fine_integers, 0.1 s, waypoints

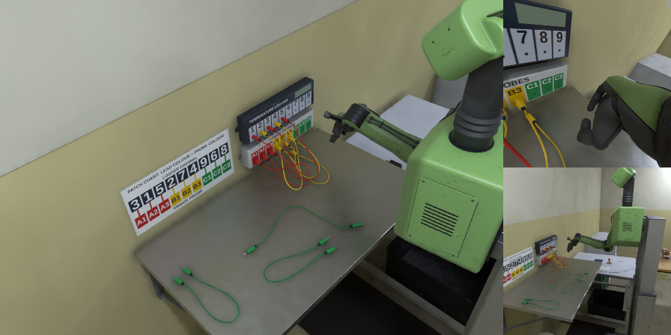R 554 -426 116, 36 8 -93, 36 -93 6, 8, tips 18 31 106, 18 64 108, 6 43 74, -10 40 66. Base. Camera -61 646 1030, 53 -55 -65, -77 -64 -8
55387,-42590,11604,-30243,-5790,-5891,815,1812,3056,10572,1790,6415,10793,622,4328,7392,-1031,3989,6605,0,0,0

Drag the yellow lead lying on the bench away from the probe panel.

54043,-41708,6169,-29688,-7794,-6194,825,1815,3050,10574,1811,6258,10823,619,4349,7375,-1032,3987,6519,23,0,9
